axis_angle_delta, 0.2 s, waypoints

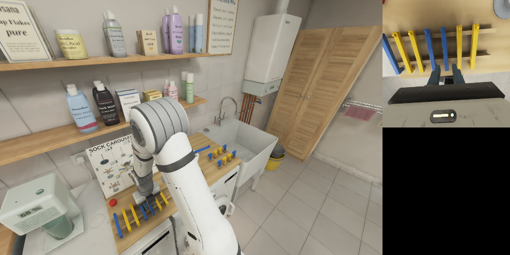R 435 150 974, 1 0 -100, 25 -97 0, 29. Base. Camera 5 114 1658, 78 -34 -52, -40 -92 0

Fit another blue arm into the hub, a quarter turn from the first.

position: 0.0 -0.1 -2.3; rotation: -0.19 0.89 -0.42 0.1
base: 0.0 0.0 0.0
